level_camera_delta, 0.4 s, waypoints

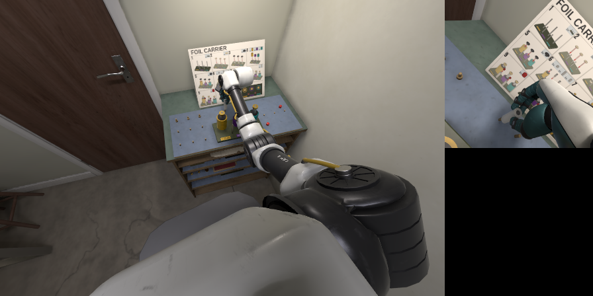R 19 573 642, 0 100 0, -49 0 87, 10, tips 15 34 124, 24 60 126, 6 59 125, -10 42 56, -22 42 51. Base. Camera 672, 0 86 52, 100 0 0

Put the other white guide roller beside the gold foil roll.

R512443444500514500490t501511496i499493498m500496499r499502499l500500500 B500500500
